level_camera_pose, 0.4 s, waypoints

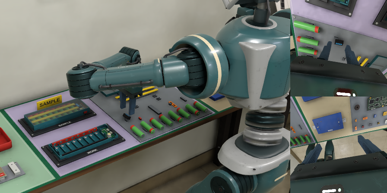R 434 693 1647, 0 100 0, 80 0 60, 110. L -22 888 1386, 0 100 0, -63 0 78, 42. Base. Camera 934, 2 52 86, 100 -5 0
R609673662500600500580500560110 L494722596500600500437500578042 B500500500

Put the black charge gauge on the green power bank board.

R608673662 L495722597500600500437500578042
